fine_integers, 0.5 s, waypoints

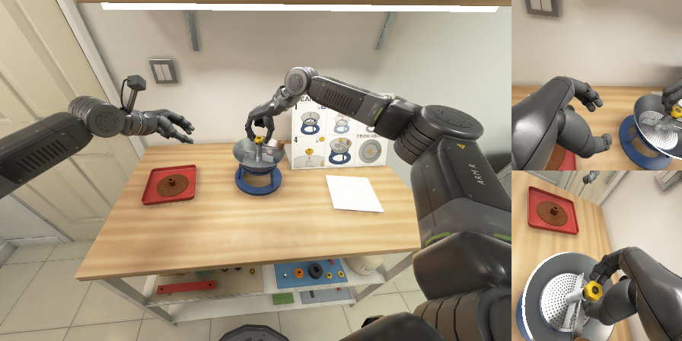R 594 -230 196, 1 2 -100, 71 70 2, 32, tips 15 23 124, 24 70 125, 6 71 125, -10 40 66, -22 40 59. L 614 -10 243, -6 -71 -71, -100 9 0, 44, tips 15 -17 124, 24 -76 125, 7 -76 125, -10 -40 66, -22 -39 60. Base. Head -20 41. Camera 85 -30 551, 69 -25 -68, -34 -94 1
59414,-23022,19628,12152,28941,292,3238,1507,2315,12418,2407,7044,12537,589,7062,12543,-963,4042,6571,-2173,3953,5936,61422,-961,24297,16644,-18284,6929,4425,1520,-1713,12383,2372,-7633,12520,675,-7642,12494,-1031,-4004,6580,-2172,-3888,5951,0,0,0,-3464,7193

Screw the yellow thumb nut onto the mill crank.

59445,-22976,19535,267,31284,334,2175,1512,2886,12419,2409,6448,12540,589,6562,12543,-962,4111,6560,-2159,3954,5946,61469,-907,24275,16639,-18283,6928,4389,1528,-1762,12377,2370,-7642,12520,672,-7648,12491,-1040,-4024,6540,-2146,-3887,5954,2,-7,-5,-3465,7190
